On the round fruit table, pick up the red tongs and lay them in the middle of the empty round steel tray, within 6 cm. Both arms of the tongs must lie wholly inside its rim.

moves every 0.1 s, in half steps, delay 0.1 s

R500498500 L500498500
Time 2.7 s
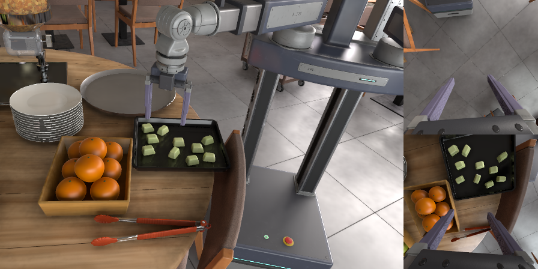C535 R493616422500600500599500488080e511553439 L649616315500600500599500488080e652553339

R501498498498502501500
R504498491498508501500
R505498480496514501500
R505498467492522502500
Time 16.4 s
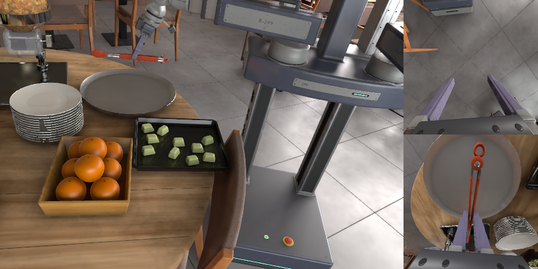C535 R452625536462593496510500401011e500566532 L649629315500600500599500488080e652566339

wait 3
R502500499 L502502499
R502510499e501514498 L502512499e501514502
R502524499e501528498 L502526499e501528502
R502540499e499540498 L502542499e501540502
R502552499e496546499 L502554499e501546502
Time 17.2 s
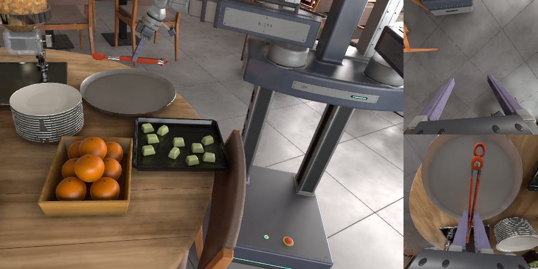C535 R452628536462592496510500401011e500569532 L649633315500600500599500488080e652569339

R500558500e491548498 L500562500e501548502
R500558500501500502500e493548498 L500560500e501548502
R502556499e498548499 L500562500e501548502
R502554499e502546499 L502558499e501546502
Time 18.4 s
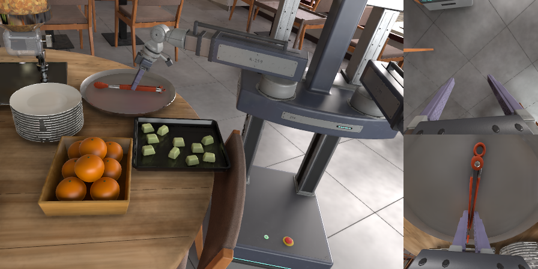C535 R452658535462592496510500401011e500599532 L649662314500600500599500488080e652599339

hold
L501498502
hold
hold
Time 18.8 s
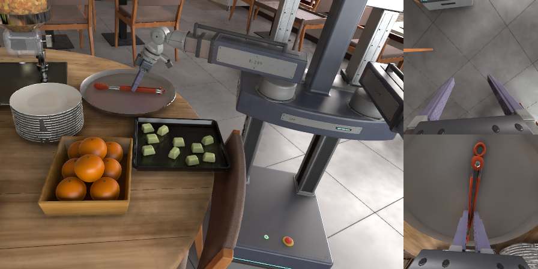C535 R452658536462592496510500401011e500600532 L649663315500600500599500488080e652600339

R500498500500500500540
R500498500500500500540
R502498499500500500540
R502498499500500500540
R502498499500500500540
R500498500500500500540
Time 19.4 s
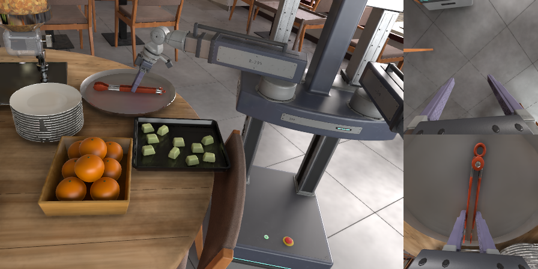C535 R452659536462593496510500401029e500600532 L649663315500600500599500488080e652600339

R502498499500500500540
R502498499500500500535
hold
hold
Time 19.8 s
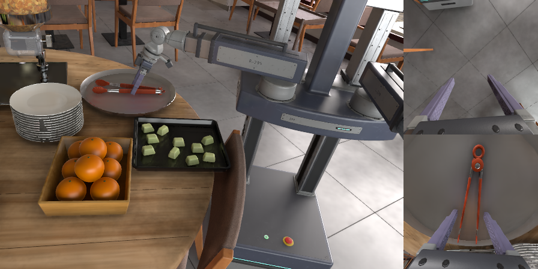C535 R452659535462593496510500401067e500600532 L649663315500600500599500488080e652600339

hold
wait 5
R501498502
hold
hold
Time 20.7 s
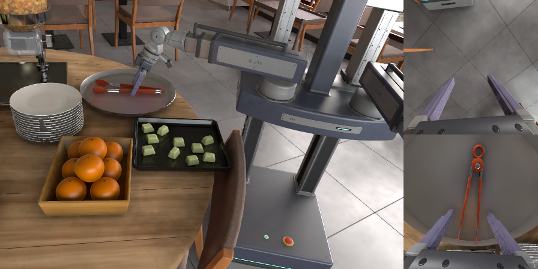C535 R452659536462593496510500401080e500600532 L649663315500600500599500488080e652600339

hold
R500496500 L501498498
R500488500e502490499 L502490499e500490500
R502472499e502476499 L500474500e500476500
R502456499e504460499 L500458500e500460500
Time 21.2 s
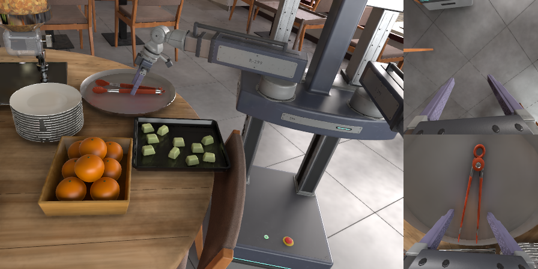C535 R452658536462593496510500401080e500600532 L649663315500600500599500488080e652600339

R502442499e506452500 L500444500e500452500
R500434500e511452501 L502436499e500452500
R500436500500500500500e510452499 L502438499e500452500
R500438500e504452501 L502438499e500452500
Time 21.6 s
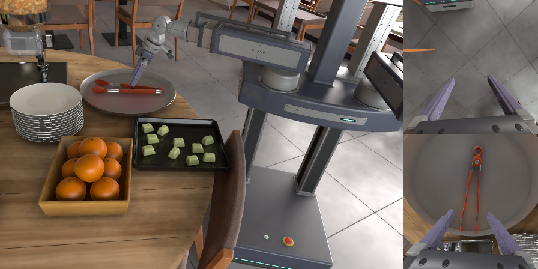C535 R452649536461592496510500401080e501591532 L649654315500600500599500488080e652591339

R502442499e502452499 L500440500e500452500
R502440499e502454499 L500438500e500454500
R502440499e502452499 L500438500e500452500
R500446500e498452499 L502444499e500452500
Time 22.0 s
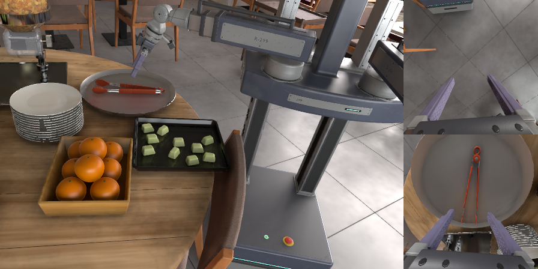C535 R452637536460592496510500401080e501581532 L649642315500600500599500488080e652581339

R500460500e492458500 L502458499e500458500
R500478500e494478500 L502476499e500478500
hold
hold
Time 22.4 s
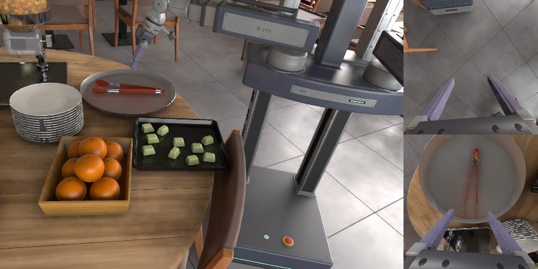C535 R452631536462592496511500401080e500573532 L649635315500600500599500488080e652573339

hold
hold
hold
hold
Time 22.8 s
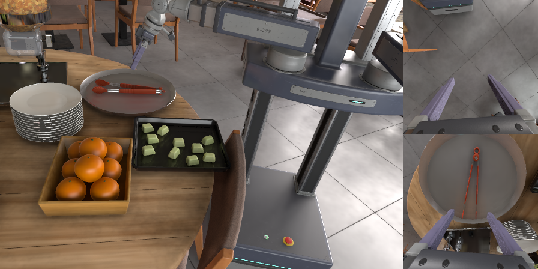C535 R452631536462592496510500401080e500573532 L649636315500600500599500488080e652573339

hold
hold
hold
hold
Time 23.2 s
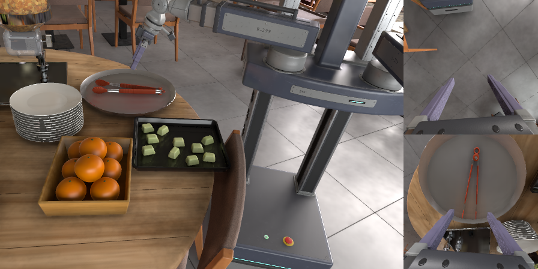C535 R452631536462592496510500401080e500573532 L649636315500600500599500488080e652573339

done
